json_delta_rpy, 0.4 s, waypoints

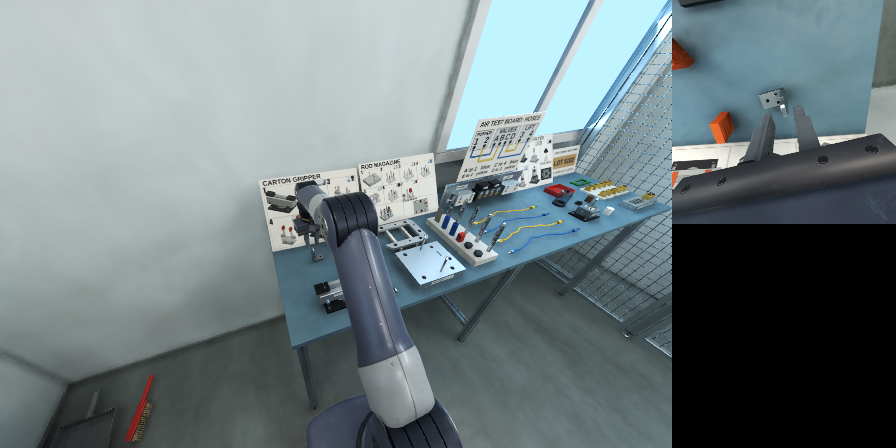R 656 84 958, -1 0 -100, -27 96 0, 26. Base. Camera 26 135 1550, 76 -17 -62, -22 -98 0

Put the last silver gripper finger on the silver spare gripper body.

{"arm": {"position": {"x": 2.0, "y": -1.6, "z": -50.3}, "rotation": {"roll": 0.5, "pitch": -0.2, "yaw": -0.4}}, "base": {"forward": -0.2, "left": 0.1, "turn_left": 0.0}}
